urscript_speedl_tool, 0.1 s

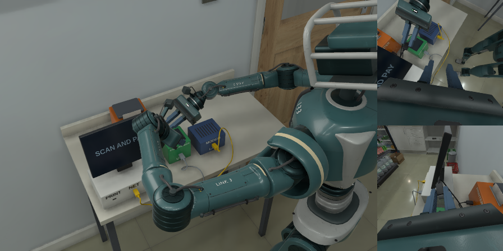R -97 987 1055, -76 40 -51, -61 -20 76, 17. L -53 892 893, 37 78 50, 74 8 -67, 32. Base. Camera 1182, -1 68 73, 100 2 0

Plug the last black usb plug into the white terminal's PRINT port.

speedl(in_tool([-0.001, -0.227, 0.010, 0.61, -0.20, -0.24]), a=5) # right
rq_move(255) # right
speedl(in_tool([-0.104, 0.002, 0.100, 0.46, 0.28, -0.16]), a=5) # left
rq_move(181) # left
set_base([0.000, 0.000, 0.00])
